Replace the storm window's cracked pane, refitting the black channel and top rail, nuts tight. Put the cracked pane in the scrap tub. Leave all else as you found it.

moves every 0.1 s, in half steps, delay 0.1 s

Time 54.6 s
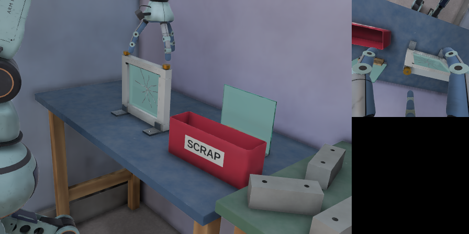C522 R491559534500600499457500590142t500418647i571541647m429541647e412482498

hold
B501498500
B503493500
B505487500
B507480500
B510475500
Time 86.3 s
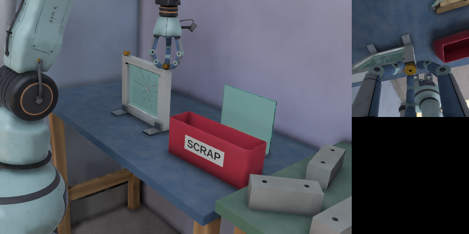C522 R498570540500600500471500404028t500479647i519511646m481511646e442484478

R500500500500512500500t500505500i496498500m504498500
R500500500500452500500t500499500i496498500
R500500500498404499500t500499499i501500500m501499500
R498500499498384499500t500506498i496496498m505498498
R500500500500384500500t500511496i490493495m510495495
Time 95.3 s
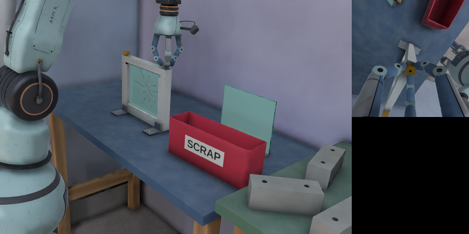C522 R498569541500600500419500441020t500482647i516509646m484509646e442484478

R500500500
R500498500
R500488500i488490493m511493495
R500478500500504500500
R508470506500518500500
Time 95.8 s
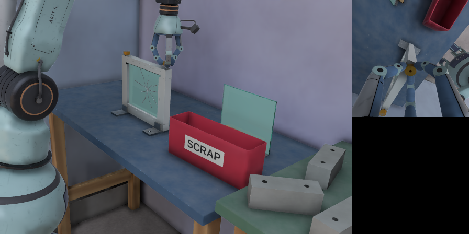C522 R498568541500600500420500441020t500482647i516509646m484509646e442484477

R515470514500536500500
R523482523500558500500
R530492530500574500500
R533500530499578502500
R533500530500580500500
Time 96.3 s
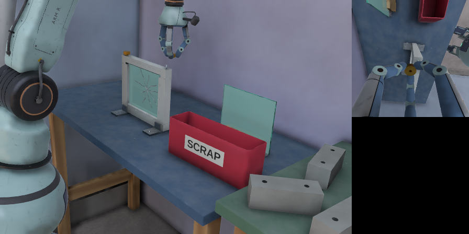C522 R504563546500600500401500486020t500482647i517508646m484509646e447487483

R531500531500580500500
R531500531500580500500i487492493m511493494
R533502530500580500500
R533502530500582500500
R531508531500582500500
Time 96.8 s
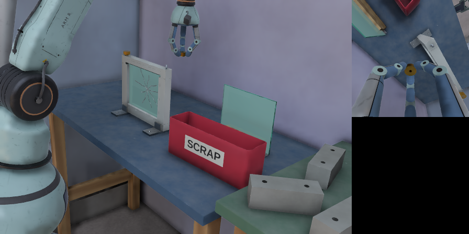C522 R513563554500600499419500559020t500482647i516508646m484509646e455493492

R531516531501580498500
R531526531501582498500
R533538530502580501500
R531560529502576501500
R526580525500566500500
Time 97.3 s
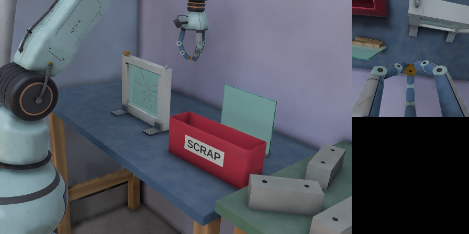C522 R522571563500600500483500599020t500482647i516508646m484509646e463503501

R518592519500548500500
R512600511501528498500
R506604505501514498500
R502604501
R500604500i486493493m511492494
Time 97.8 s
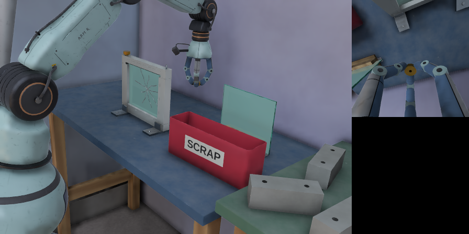C522 R526598566500600500516500599020t500482647i516508646m484509646e469511507

R500600500
R500594500
R500576500
R500552500
R500532500
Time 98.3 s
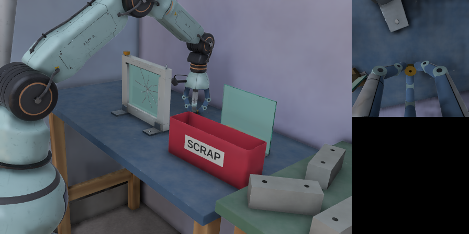C522 R526623566500600500515500599020t500482646i516509646m484509646e473519511

R500512500
hold
R500500500
R500500500i487491493m512494494
hold
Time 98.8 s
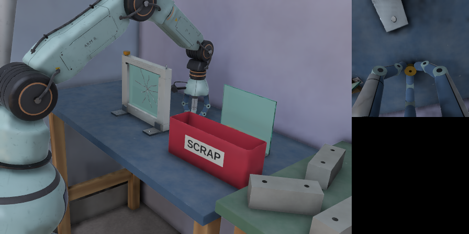C522 R526626566500600500515500599020t500482646i516509646m484509646e474520511

R500502500
R500506500
R500508500
R500510500
R500510500
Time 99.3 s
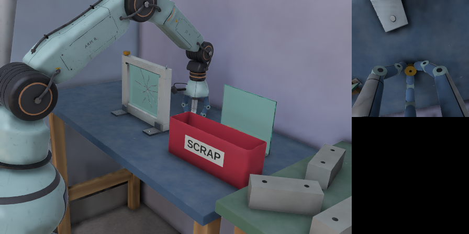C522 R526627566500600500515500599020t500482646i516508646m484509646e474521512

R500510500
R500500500
hold
hold
hold
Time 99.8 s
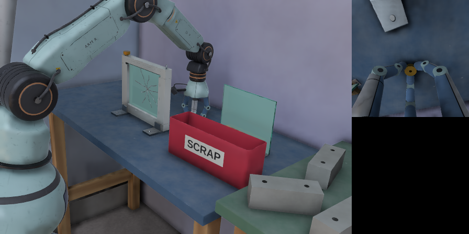C522 R526627566500600500515500599020t500482646i516509646m484509646e474521512

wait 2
Rt500505498i493496497m506496497
Rt500501500i499500500m501500500
Rt500498500i502501500m498501500
R500500500t500496500i504502500m497502500
Rt500490500i508504500m492504500
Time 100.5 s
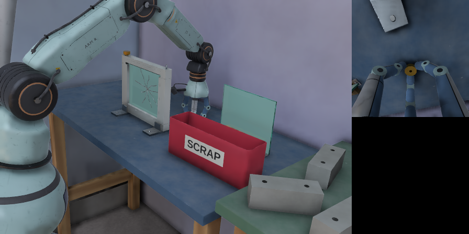C522 R526627566500600500515500599025t500480647i518510647m482511646e474521512

Rt500490500m492504500
Ri505503500m495503500
hold
Rt500499500
Rt500501500
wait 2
R500490500
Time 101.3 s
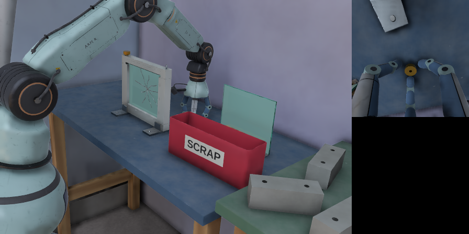C522 R526627566500600500515500599041t500471647i525514647m475514646e474521512

R497476500
R489454504500508500500
R477436507500518500500
R459424511500528500500
R445416516500538500500
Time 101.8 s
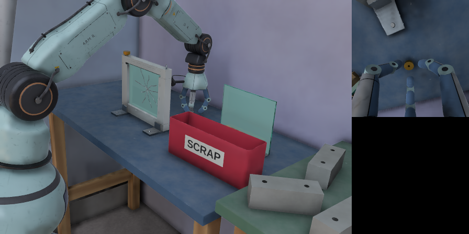C522 R522616567500600500524500597041t500472647i525514647m475514646e469513509

R439414517499542502500
R439416517499542502500
R438412518500544500500
R439414517500542500500
R439414517500542503500
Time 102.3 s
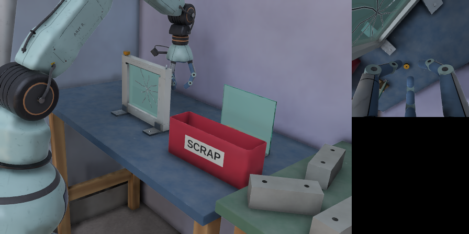C522 R506592572501600500560499580041t500472647i525514647m475514646e457501504

R438416518500542503500
R433420519499542502500
R424428520499542502500
R416440524502542501500
R409452526502542501500
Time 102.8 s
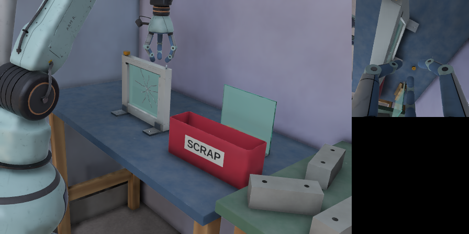C522 R487570578501600500587499550041t500472647i525514647m475514646e447494501

R405468528499538502500
R405480528499534502500
R422496523499526502500
R439506517500518503500
R467514510502510501500
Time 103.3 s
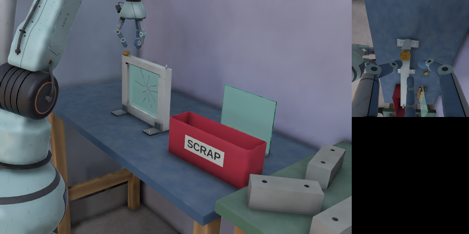C522 R463564585501600499598499521041t500472647i525514647m475514646e440492502

R486516505
R496510502500502500500
hold
R500500500
hold
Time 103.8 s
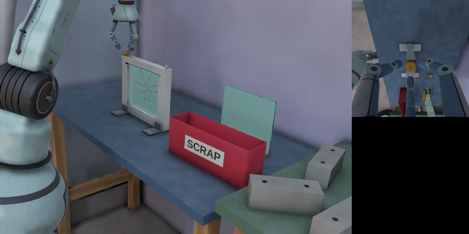C522 R460567586501600500599499517041t500472647i525514647m475514646e439492502

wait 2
R501504498
R503506500
R503508500
R501510498
R501510498
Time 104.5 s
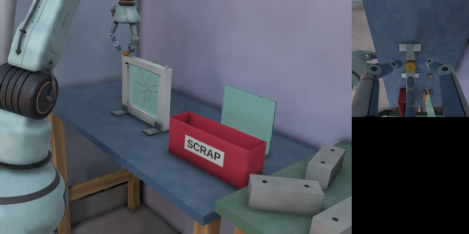C522 R460569586501600500599499517041t500472647i525514647m475514646e440492502

R501508498
R500510500
R500510500
R500510500
R500508500
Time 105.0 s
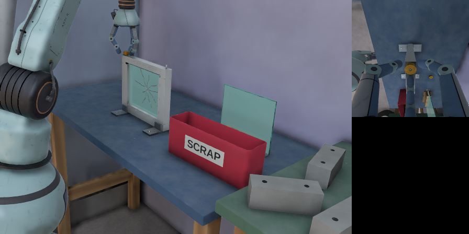C522 R461571586501600500599499517041t500472647i525514647m475514646e440493503

R500508500
R500508500t500505500i496498500m503498500
R500500500m503498501
Rt500505500i496498500
R499500502t500505500i495498500m503498501
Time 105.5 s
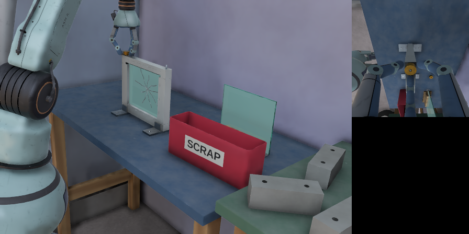C522 R461571586501600500599499517033t500476647i521512647m478513646e440493503

Rt500505500i496498500m504498500
Rt500505500i496497500m505497500
Rt500503500i496497500m505497500
Rt500499500i500499500m504497500
Rm504497500
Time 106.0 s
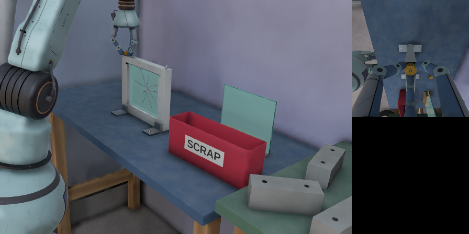C522 R460571586501600500599499517024t500480647i518510647m483510647e440493503

Rt500502499i498499499m501500500
Rt500507498i492496497m505497498
Rt500511496i487493494m510494494
Rt500513495i484491492m514492492
Rt500508497i489493495m510495495
Ri490493495
hold
R500500500500490500500
R500500500500450500500
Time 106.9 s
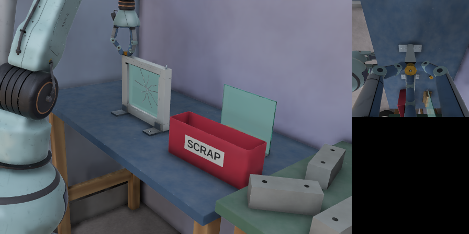C522 R460572586501600500598499520021t500481647i516510647m484509646e440493503

R500500503500410500500
R499500502500396500500
R500500500500392500500t500508496i493490495m511497495
R500500500500390500500t500509496i491490495m512496495
R499500502500392500500t500510496i490489494m514495494
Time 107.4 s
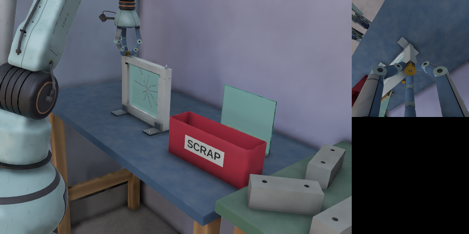C522 R461571586500600500540500592021t500481647i516511646m484508646e440493503

R499500502498394499500t500511495i488489493m515494493
R497500500498392499500
R497500500500392500500
R498500499502392501500
R498500499500392500500
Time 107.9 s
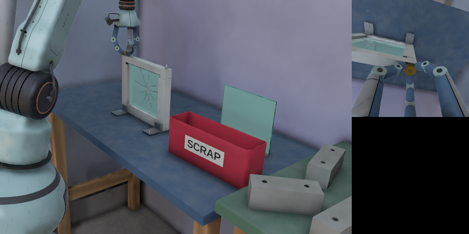C522 R460571586500600500443500582021t500482646i515510646m484508646e440493503

R497500500501392498500
R497500500501392498500
R498500499500392500500
R498500499500392500500
R498500499500394500500
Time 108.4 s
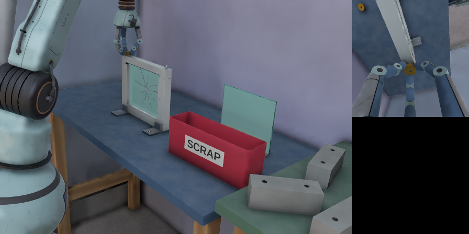C522 R460571586500600500400500494021t500481647i516510646m484508646e440493503

R498500499500392500500
R498500499500394500500
R500500497501392498500t499512495m514496493
R500500497501402498500
R500500497500442500500
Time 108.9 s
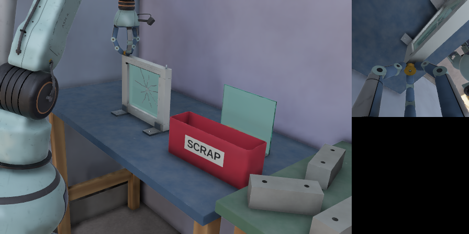C522 R460571586500600500451500413021t500481647i516509646m485508646e440492502

hold
hold
Ri488490493m513496494
R500500500500504500500t500506497i494495497m506498497
R502500501500514500500t500499500i500501500m499500500
R502500501500554500500t500497500i502501500m498501500
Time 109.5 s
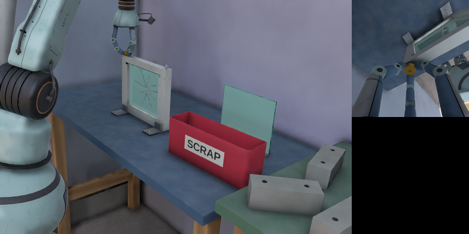C522 R460571586500600500457500410022t500481647i517510647m484509646e440493503

R502500501500594500500t500496500i503502500m497502500
R500500500499614502500t500495500i505503500m495503500
R500500500499618502500
R500500500500618500500t500498500i503501500
R500500500500616500500
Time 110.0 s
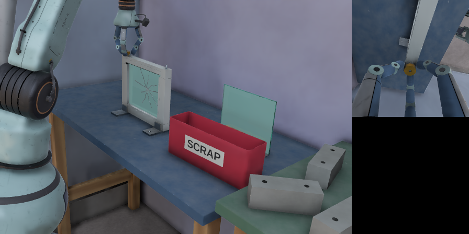C522 R460571586500600500402500481034t500475647i522513647m479512646e440493503

R500500500500616500500
R500500500500616500500
R500500500500616500500
R500500500499616502500
R500500500500618503500
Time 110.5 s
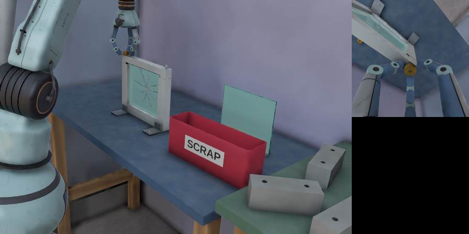C522 R460571586501600500440501580034t500475647i522512647m478513646e440493503

R502500501500616500500
R500500500500618500500
R500502500500616500500
R500500500500618500500
R500500500500618500500
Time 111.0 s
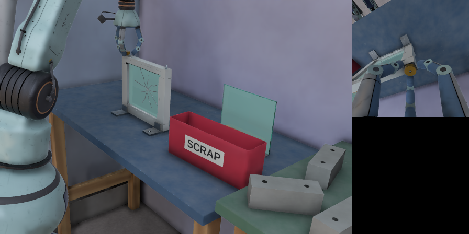C522 R460572586500600500545500589034t500475647i522512647m478513646e440493503

R500500500502618501500
R500500500502618501500
R500500500500618500500
R500500500500618500500
R500500500500618500500
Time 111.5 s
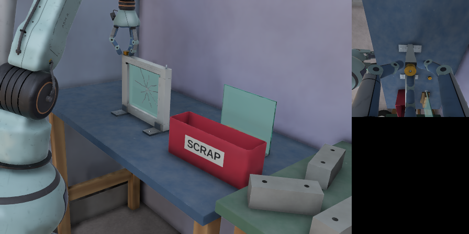C522 R460571586501600500600499497034t500475647i522512647m478513646e440493503

R500500500500616500500
R500500500502618501500
R500500500502616501500t500505500i495498500m504498500
R500500500499618502500
R500500500499608502500t500505500i495498500m504498500
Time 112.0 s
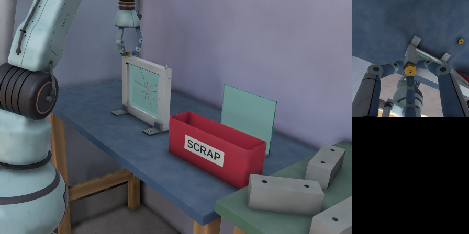C522 R460571586500600500542500409031t500477647i521512647m480512646e440493503

R498500499500566500500t500505500i499501500m504498500
R497502498500510500500t500505500m500499500
R497502498500452500500t500505500m499499500
R498502499498406499500t500503498i490502497m503497498
R498502499498386499500t500507496i487496495m509494496
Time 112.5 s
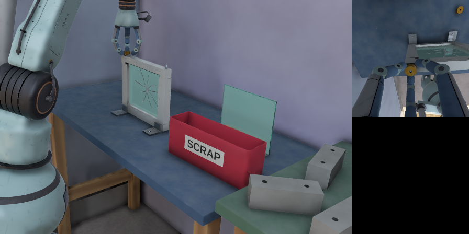C522 R461571586500600500528500404026t500482648i521510647m481511647e440493503

R500500497500380500500t500511494i484492493m514492493
R500500497500378500500
R500500497500380500500i489494495
R501500498500380500500
R501498498500382500500
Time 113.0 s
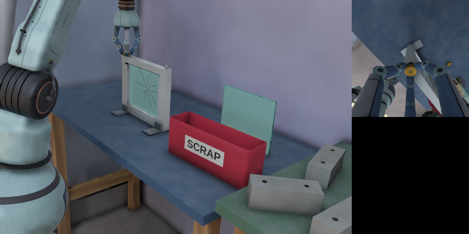C522 R460571586500600500599500484020t500483646i516509645m483509646e440493503

R501498498498382499500
R501500498498382499500
R501500498500380500500
R503500500500380500500
R502500501500384500500
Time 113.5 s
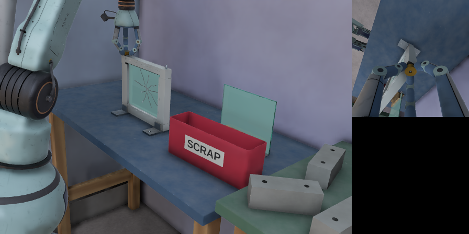C522 R460571586500600500557500582020t500483646i516509646m483509646e440493503

R502500501500384500500
R502500501501380498500
R502500501501382498500
R502498501500382500500
R500500503500382500500i489493494m512492494
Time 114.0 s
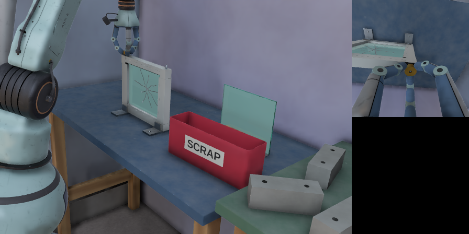C522 R460571586500600500452500588020t500483646i516509645m483509646e440493503

R500500503500380500500
R499498502501384498500
R499500502501384498500
R499500502500382500500
R499500502500382500500
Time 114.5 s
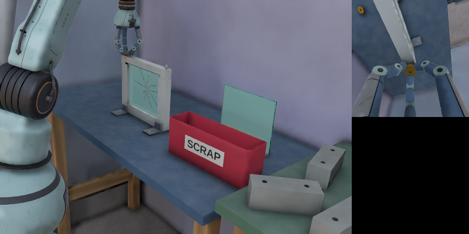C522 R461571586500600500400500495020t500482646i516508645m483509646e440493503

R499498502500382500500
R499496502501382498500
R497496500501390498500
R497494500500430500500
hold
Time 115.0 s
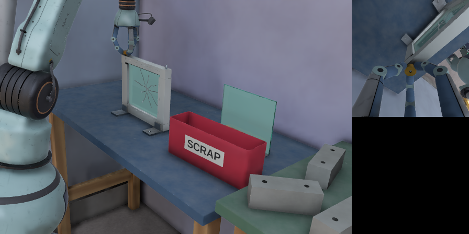C522 R461571586500600500454500411020t500482646i516508645m483509646e440493503

R498496499500496500500
hold
hold
R497498500500504500500t500507497i492495496m509494496
R497502500500514500500t500503499i497498499m503498499
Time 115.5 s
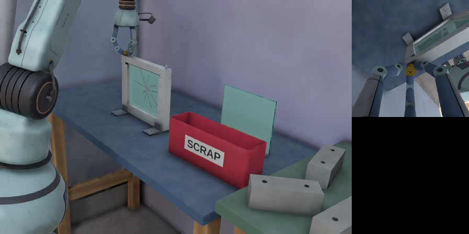C522 R461571586500600499458500409020t500482646i516508645m483509646e440493503

R498502499502554501500t500499500i501501500m499500500
R500500500502596501500t500497500i502502500m497501500
R500500500500616500500t500495500i504503500m495502500
R499502502499618502500i503503500
R500500500499618502500m498501500
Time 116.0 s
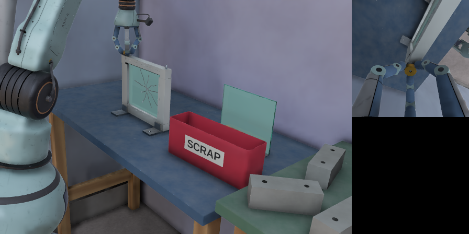C522 R460571586500600500409500459028t500478647i520510646m480511646e440493503

R500500500500620500500t500498500m499501500
R500500500500618500500i501501500
R500500500499618502500i501501501
R500500500499620502500i501501501
R500500500500618500500
